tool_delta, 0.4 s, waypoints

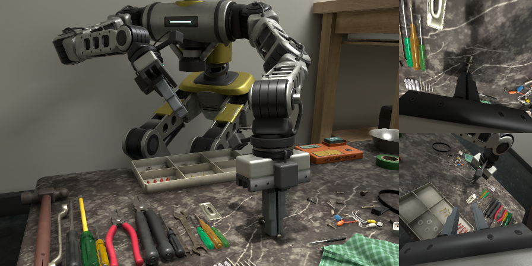R -43 153 731, 53 66 -53, -24 -48 -84, 30. L 124 305 519, 5 99 -13, 92 0 38, 2. Camera 739, 0 27 96, 100 0 0

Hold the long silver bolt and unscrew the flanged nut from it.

R500500500 L507498470500500500498
